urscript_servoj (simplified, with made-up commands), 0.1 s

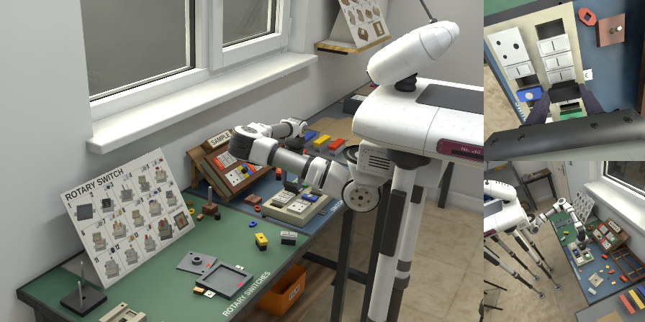R joints -12 102 97 112 81 79 -3, 578 -315 83, 0 0 -100, 100 -8 0, 54. Torso joints 665. Base. Camera -72 1303 971, 43 -80 -42, -88 -48 3
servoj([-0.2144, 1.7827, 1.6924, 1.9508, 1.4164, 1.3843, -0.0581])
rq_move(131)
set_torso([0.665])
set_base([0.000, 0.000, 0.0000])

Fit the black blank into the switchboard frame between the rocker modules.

servoj([-0.2114, 1.7696, 1.7114, 1.9520, 1.4367, 1.3707, -0.0621])
rq_move(153)
